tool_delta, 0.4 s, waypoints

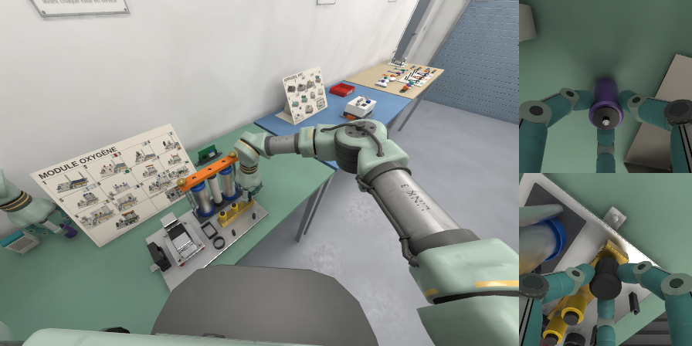R -46 548 416, -7 100 4, 76 8 -64, 26, tips 0 -20 147, 18 10 146, -18 11 147. L -700 577 287, 0 100 0, 4 0 100, 26, tips 0 22 147, 18 -10 147, -19 -10 146. Base. Camera 1489, 0 72 70, 100 0 0

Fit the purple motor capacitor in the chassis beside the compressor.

R501501500500500608483t500516493i484490491m518488490 L500500500500500500486t501488495i486509493m511507495 B500500500
